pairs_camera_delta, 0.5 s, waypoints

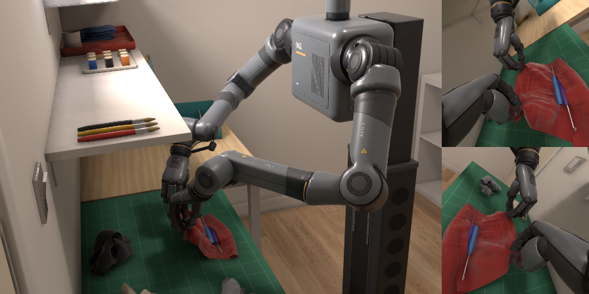R -126 164 1475, -4 94 34, -26 32 -91, 0, tips 17 43 121, 24 56 124, 6 55 123, -13 51 121. L -90 213 1348, -5 93 36, 71 29 -65, 0, tips 17 -44 121, 24 -55 124, 6 -55 124, -13 -52 121. Base. Camera 1581, -6 -92 -38

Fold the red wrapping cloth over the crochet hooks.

R: position x=+37 y=-13 z=+5 rotation rx=-0.9 ry=-1.3 rz=+3.1 thumb thumb_x=+2 thumb_y=+12 thumb_z=-5 index index_x=-1 index_y=-10 index_z=-4 middle middle_x=+0 middle_y=-4 middle_z=-2 ring ring_x=+0 ring_y=+0 ring_z=+0 | L: position x=+36 y=-14 z=+5 rotation rx=-0.8 ry=-1.4 rz=+3.0 thumb thumb_x=+2 thumb_y=-12 thumb_z=-5 index index_x=-1 index_y=+9 index_z=-3 middle middle_x=+0 middle_y=+4 middle_z=-1 ring ring_x=+0 ring_y=-1 ring_z=+0 | base forward=+0 left=+0 turn_left=+0.0
